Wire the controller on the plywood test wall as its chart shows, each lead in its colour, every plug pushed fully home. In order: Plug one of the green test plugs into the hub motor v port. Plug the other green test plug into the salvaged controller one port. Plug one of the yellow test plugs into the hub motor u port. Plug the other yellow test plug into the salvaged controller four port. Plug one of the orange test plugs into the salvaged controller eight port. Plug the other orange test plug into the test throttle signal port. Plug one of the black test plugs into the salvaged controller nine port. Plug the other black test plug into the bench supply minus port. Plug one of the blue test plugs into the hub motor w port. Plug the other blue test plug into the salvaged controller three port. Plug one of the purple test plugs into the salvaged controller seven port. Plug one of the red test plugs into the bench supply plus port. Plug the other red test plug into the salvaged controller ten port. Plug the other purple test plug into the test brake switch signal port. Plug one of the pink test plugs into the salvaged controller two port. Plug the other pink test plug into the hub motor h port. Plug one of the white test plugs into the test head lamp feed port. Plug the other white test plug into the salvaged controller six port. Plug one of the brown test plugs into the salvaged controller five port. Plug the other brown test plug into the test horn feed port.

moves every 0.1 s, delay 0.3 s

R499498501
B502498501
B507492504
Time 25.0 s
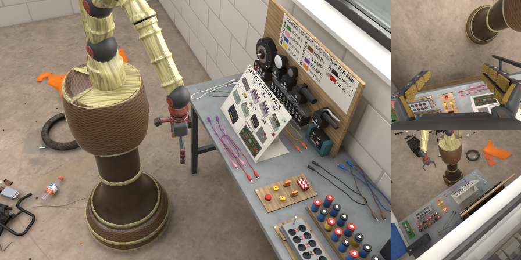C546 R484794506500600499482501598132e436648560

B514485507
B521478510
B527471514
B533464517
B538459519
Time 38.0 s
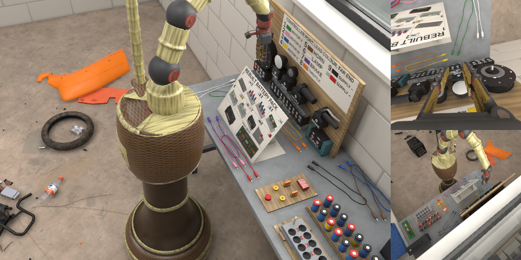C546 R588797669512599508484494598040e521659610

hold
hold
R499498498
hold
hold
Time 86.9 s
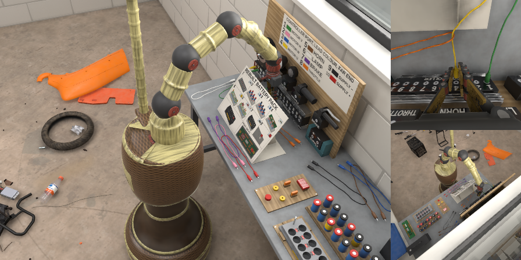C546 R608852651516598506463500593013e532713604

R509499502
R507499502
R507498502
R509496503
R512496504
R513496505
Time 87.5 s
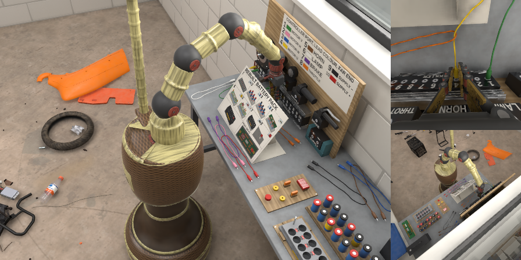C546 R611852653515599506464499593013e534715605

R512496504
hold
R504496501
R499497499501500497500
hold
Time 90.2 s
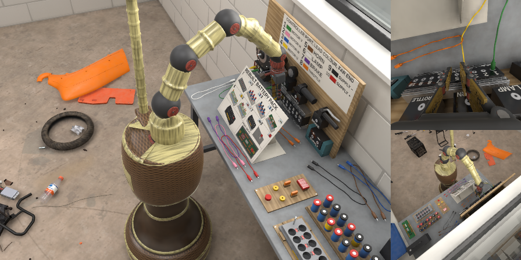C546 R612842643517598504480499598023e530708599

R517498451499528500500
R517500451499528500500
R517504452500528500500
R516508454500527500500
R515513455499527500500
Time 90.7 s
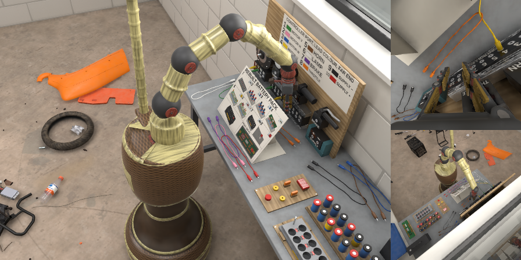C546 R621841617515599495530500595039e534707590

R515516459499525500500
R513517465499523500500
R509514474499517500500
R504509484499510499500
R501502493500504499500
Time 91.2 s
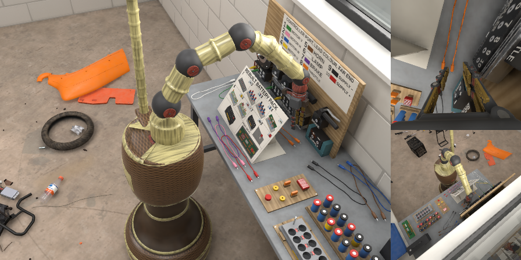C546 R629848594511599489571500570040e542712582

R499499498
hold
hold
hold
hold
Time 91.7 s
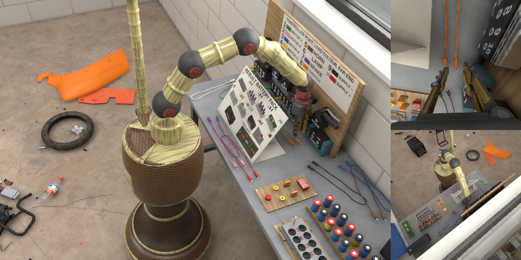C546 R631852588509599488580500560040e546716579

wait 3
R498506501500501500486
R497514502
R497525502500501500500
R498528502
R497526501
R498516500
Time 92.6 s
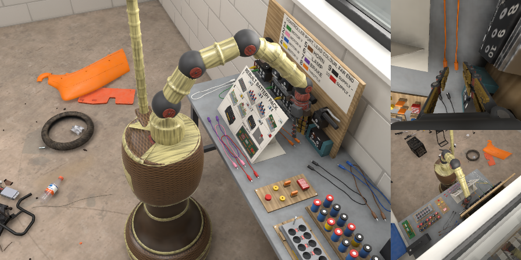C546 R631856589509599487580500560037e547718580

R499506499
R498502499
hold
R499502499499500500481
hold
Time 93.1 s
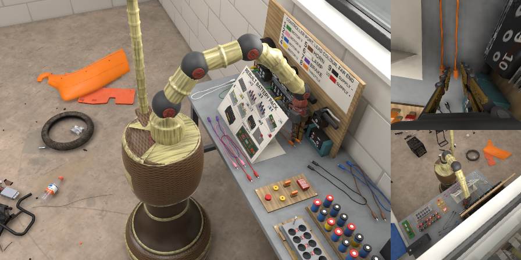C546 R631865590509599488581500559026e551724581

hold
hold
hold
hold
hold
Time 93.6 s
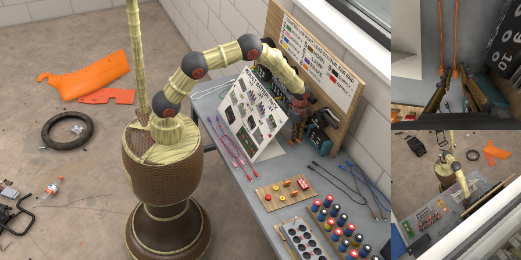C546 R631865590510599488581499559019e551724581

hold
hold
hold
R497494498
R497485499500499501500
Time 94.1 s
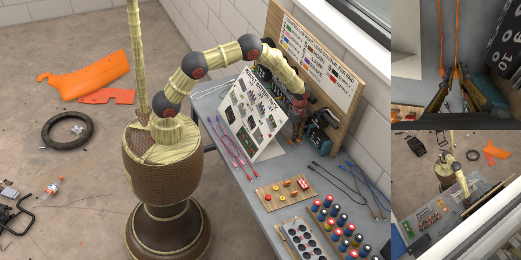C546 R631865590510599487581499559013e551724581

R498470503500493500500
R496458506500486500500
R494454511500477500500
R492456516500469500500
R490463521500465500500
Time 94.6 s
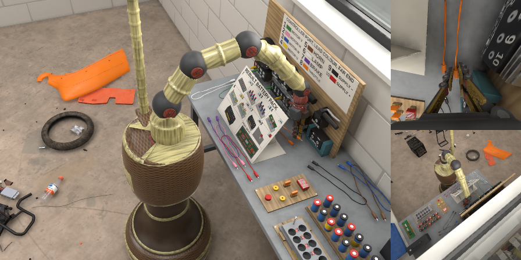C546 R630855591511599488574500567013e546717580

R489469526500464500500
R487481532500464500500
R485491536500464500500
R483503537501465500500
R484511537501466500500
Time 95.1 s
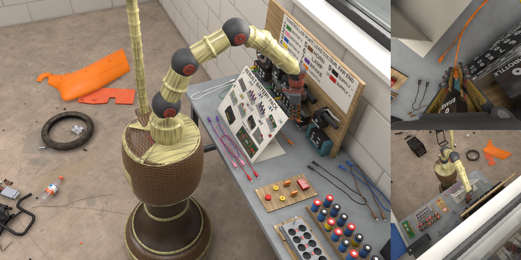C546 R626839601517598495529500596013e536706581

R487522530501471500500
R492529521501477500500
R496527510501487500500
R499519503
R500508499
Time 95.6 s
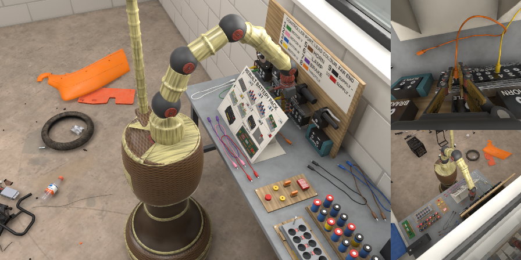C546 R619845620517598504471501596013e533706587

R499501498501500500500
hold
hold
hold
hold
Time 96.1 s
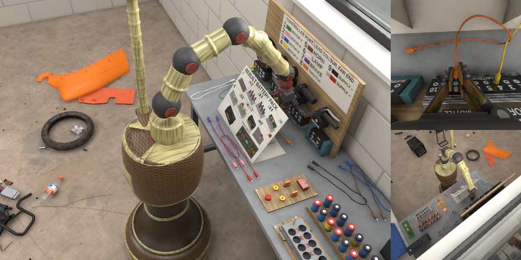C546 R618852622516598507463500593013e537711589

hold
R500498498
hold
hold
R500499499
hold
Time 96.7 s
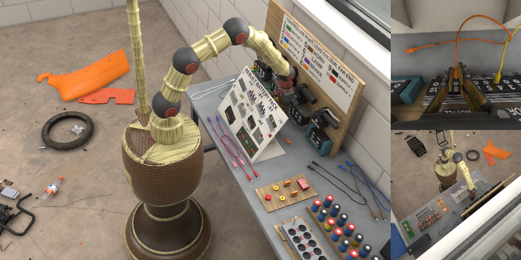C546 R618852621516598507463500593013e537711589

R502499500
R505499501
R507499501
R507499501
R507498502
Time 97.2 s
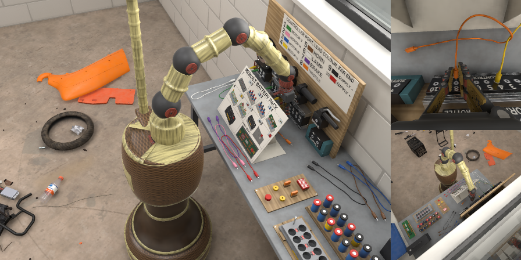C546 R619852622516598507463500593013e537711589

R507498502
R508498502500500499500
R510498503
R510497503
R513497504
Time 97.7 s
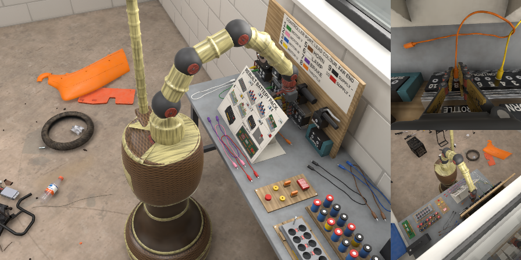C546 R623852623516599506463500593013e540713590

R513497505
hold
R507497502
R502498500
R499498499
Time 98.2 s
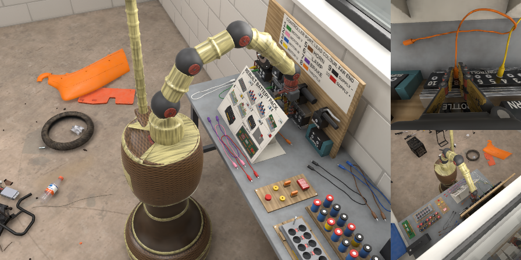C546 R625852624515599505463500593013e542716591

hold
hold
R498497499
hold
hold
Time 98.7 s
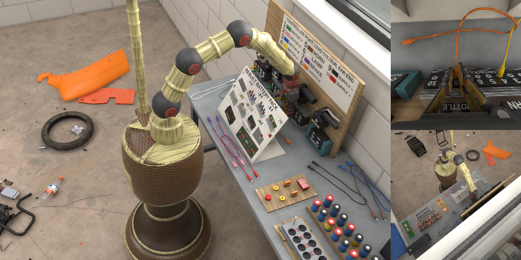C546 R625852624516598506463500593013e541714590

hold
R499498499
hold
hold
hold
hold
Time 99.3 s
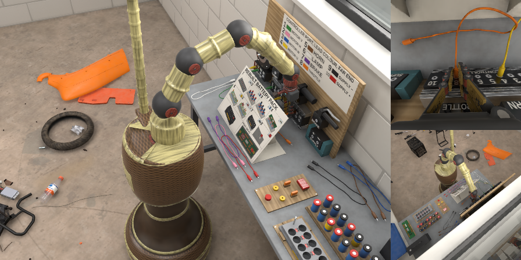C546 R625852624517598506463500593013e540714590

hold
hold
hold
hold
R499498499500500500510
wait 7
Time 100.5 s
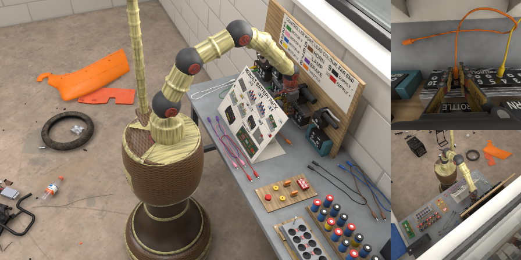C546 R625852624517598506463500593021e540714590

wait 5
R499498499
hold
hold
R497492498
R495484497
R492471496500502500500
R490461495500504500500
R490452494500508500500
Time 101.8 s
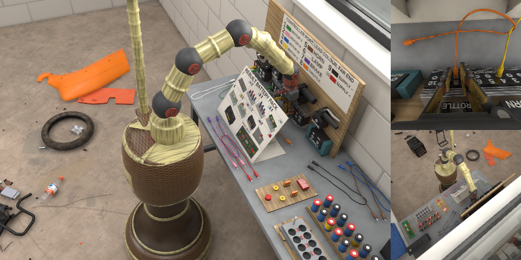C546 R624851623517598506463500593023e540713590

R490450492500513501517
R492455482500521502500
R495463471499529503500
R499476461499534503500
R501487457500536503500
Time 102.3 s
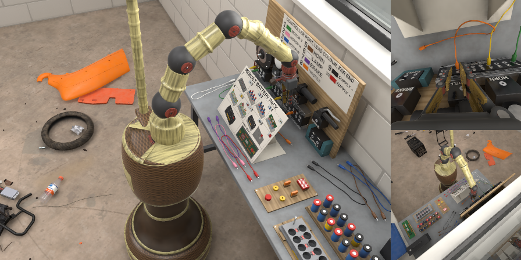C546 R619828619517598503483500598023e527699585

R502497455500536502500
R503503456500535502500
R502515459500534502500
R502525464500533502500
R501537474500527501500
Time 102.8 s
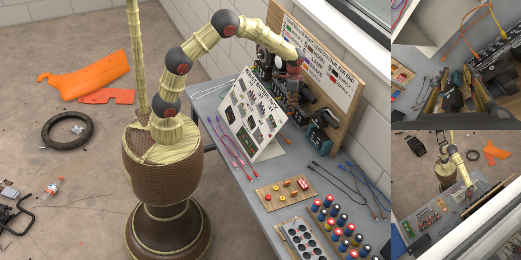C546 R619822600513599495538499592040e525696579

R500544483500521500500
R499546492500515500500
R498542498500510500500
R498532500500506500500
R498520500500503499500
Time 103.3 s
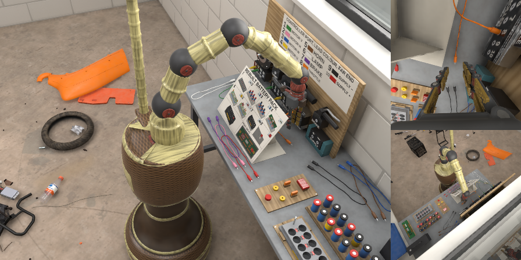C546 R620839586507599492578500563040e534703575

R499508500500501499500
hold
hold
hold
hold
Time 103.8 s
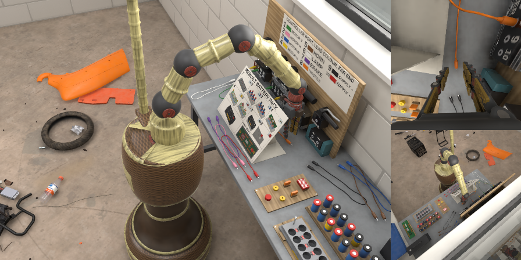C546 R620852586506599491583500556040e541711576

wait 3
R499506501500501500486
R498514502
R497525502
R498528502500501499500
R497526501
R498516500
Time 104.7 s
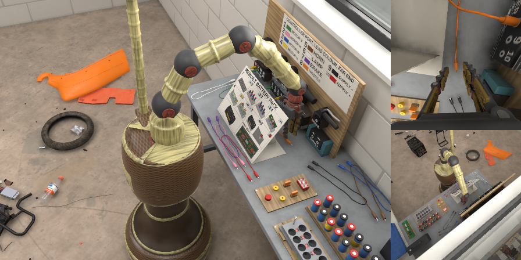C546 R619855587505599491583500556040e542713577

R498507499
hold
hold
R498502499500500501481
hold
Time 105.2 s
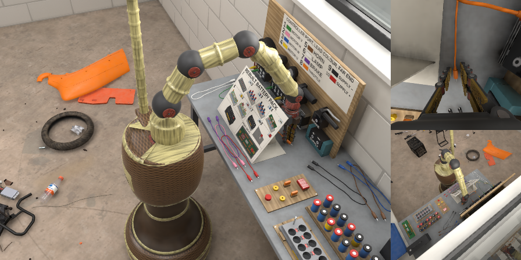C546 R619866588506599491583499555026e546719578

R498501499
R498501499499500500500
hold
hold
hold
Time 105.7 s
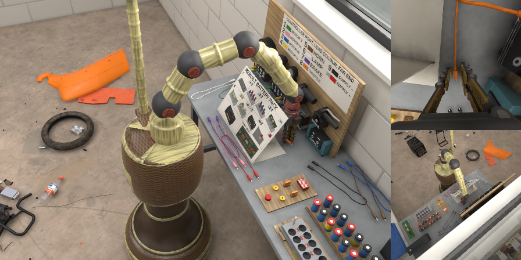C546 R619866588506600492583499555025e547719578

hold
hold
hold
hold
hold
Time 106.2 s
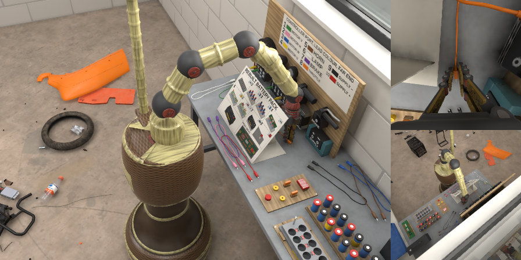C546 R620866588507599492583499555013e546719578

R497494498
R497487498
R499473499500498500500
R499461500500497500500
R500452500500495500500
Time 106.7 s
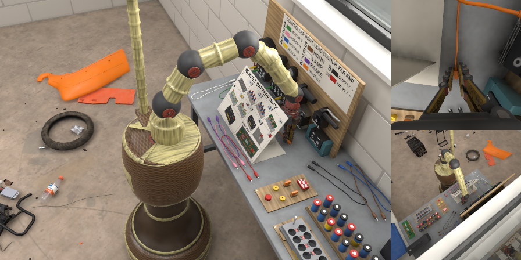C546 R619865587506599491583500555013e546719578

R499449500500492501500
R499448502500489501500
R499448507500486501500
R496455517500479501500
R494463528500472500500
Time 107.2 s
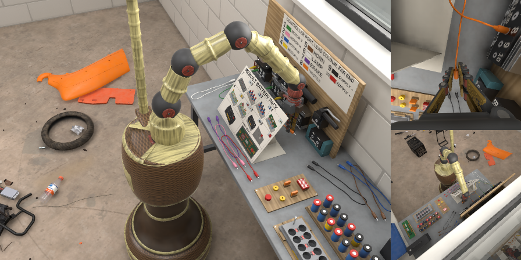C546 R619844587507599492578499563013e537707576

R493476536500468500500
R493485539500467500500
R493493540500466500500
R492496540501466500500
R492497537501467500500
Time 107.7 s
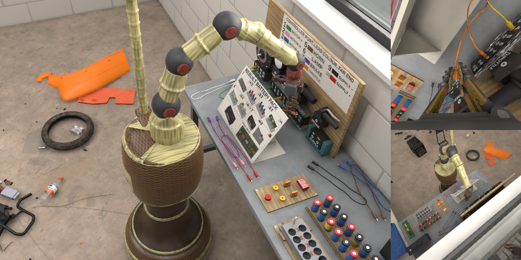C546 R616825602510599496536500593013e526697579

R493497533501468500500
R499499524501470500500
R504502514501473500500
R509504507501483500500
R511503504
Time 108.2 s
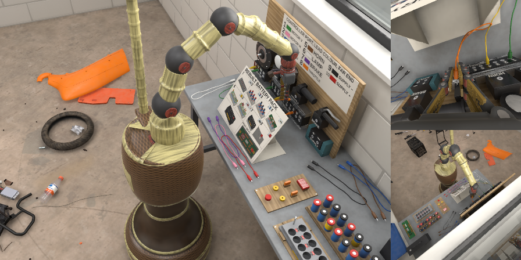C546 R614824620511599501483501599013e525697585

R507502502501499500500
hold
hold
hold
hold
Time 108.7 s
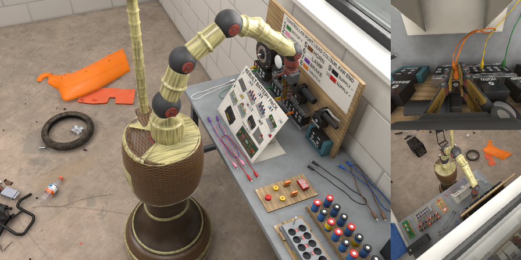C546 R618826624510599504463500593013e529701587

hold
R500498498
hold
hold
hold
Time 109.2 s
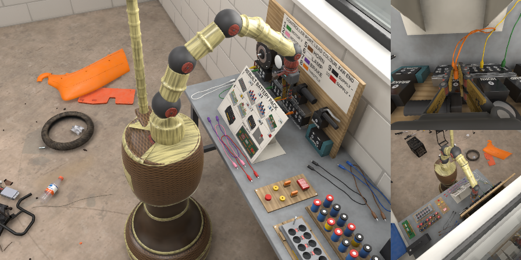C546 R618826624511599504463500593013e529701587

R503499499
R506499500
R508499501
R507499501
R507498501
R507497502
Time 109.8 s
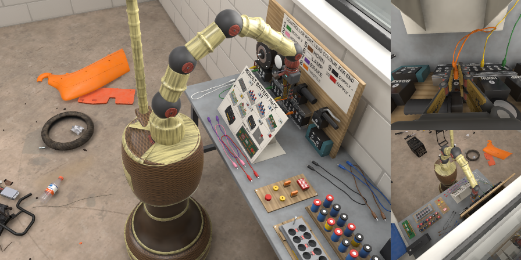C546 R619826624511599504463500593013e530701587

R509497502
R510497503
R511496503
R513496504
R511496503
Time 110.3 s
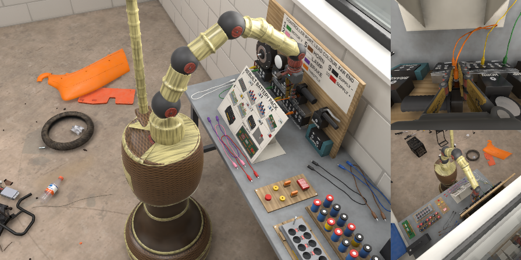C546 R622826625509599504463500593013e533704588

R509496502
R504497500
R500497498
hold
R500497498
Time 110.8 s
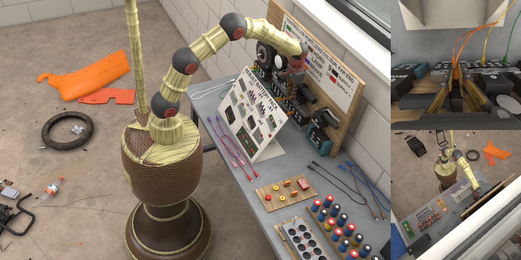C546 R624826626508600503463500593013e535706589

hold
hold
R499498498500500500500
hold
hold
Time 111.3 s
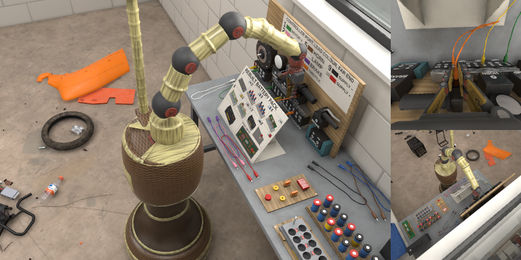C546 R624826626510599504463500593013e533704588

hold
R498498498500500500510
hold
hold
hold
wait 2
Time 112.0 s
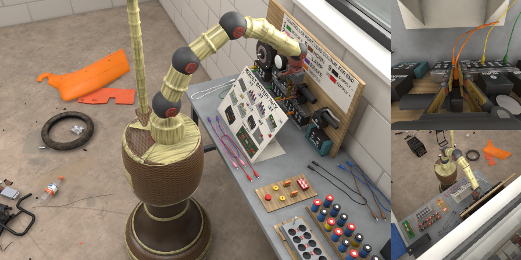C546 R624826626509599504463500593013e533704588

hold
hold
R500498499
hold
hold
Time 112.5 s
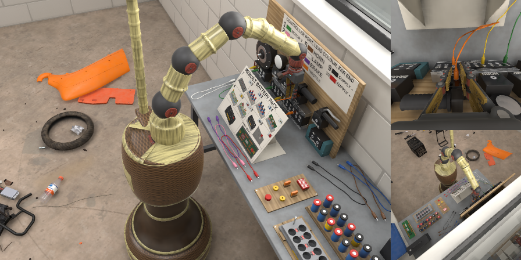C546 R623826625509599504463500593023e533704588

hold
R496493497500500499500
R492487495
R484478493500496499500
R478475489501490499500
R483483483501479500500
R493497476501470500517
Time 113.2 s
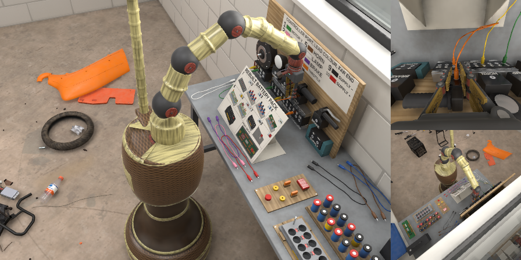C546 R622824625510599504463500593023e531702587

R506509465501467500500
R515513456501468500500
R518513450501471500500
R518513449500473499500
R518513450500474499500
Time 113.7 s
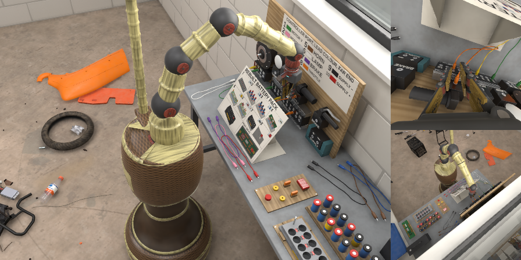C546 R617820612509599510426500567023e527697578

R518513451501474499500
R518513451501474500500
R519513451500474499500
R519513451500474499500
R518514452500474499500
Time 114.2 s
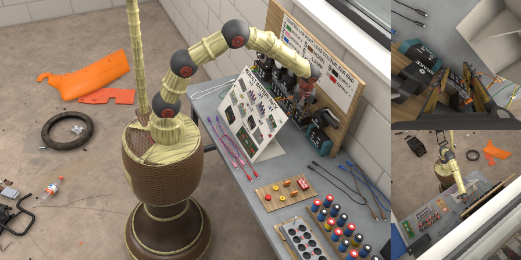C546 R626827589503599514404499529040e536703569

R518514452501473499500
R518515454501473499500
R520518456500472499500
R521521462500470499500
R520526474500469499500
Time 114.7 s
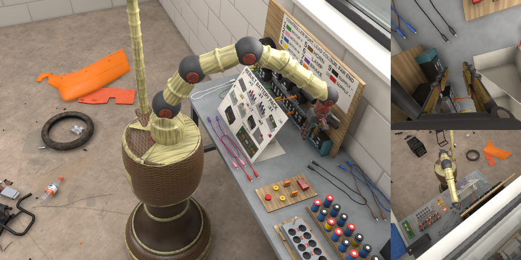C546 R636835563497599515402499481040e548714557

R519526486500471499500
R513522496500478500500
R508513502500486499500
R502505503499493499500
R499499502
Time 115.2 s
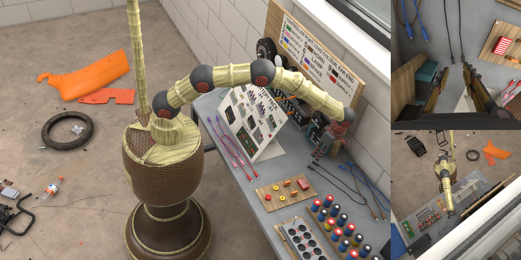C546 R647848545489599513425500434040e562732549

R498498501
hold
hold
hold
R498498502
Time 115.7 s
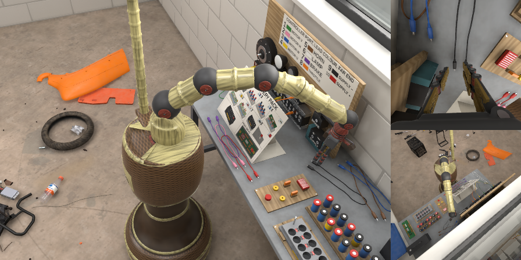C546 R650852546487599510435500424040e564737549

hold
R498498502
hold
hold
hold
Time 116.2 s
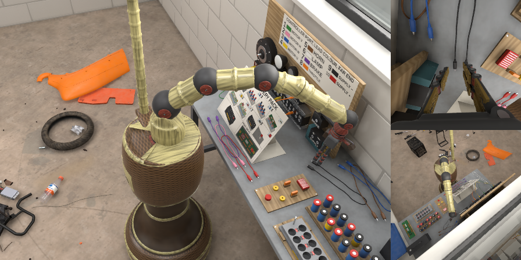C546 R650852546487599510435500424040e564737550

R499505501500502500486
R499513502500504500500
R498524503500505499500
R499529503500505499500
R498525502
R499516501
